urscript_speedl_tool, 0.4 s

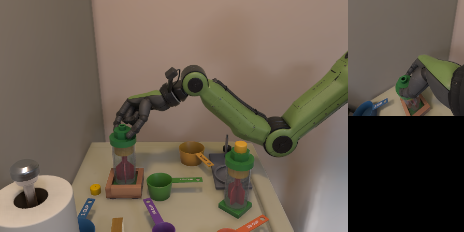R -131 370 736, -51 67 -54, -73 0 68, 22, tips 14 21 124, 14 72 125, 7 45 63, -10 43 56. Base. Camera 553, 0 41 91, 100 0 0

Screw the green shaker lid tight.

speedl(in_tool([0.000, 0.001, 0.002, 0.07, -0.14, -0.05]), a=5)
rq_move(193)
set_thumb([-0.011, -0.054, 0.011])
set_index([-0.008, 0.055, 0.013])
set_middle([0.000, 0.000, 0.000])
set_ring([0.000, 0.000, 0.000])
set_base([0.000, 0.000, 0.000])
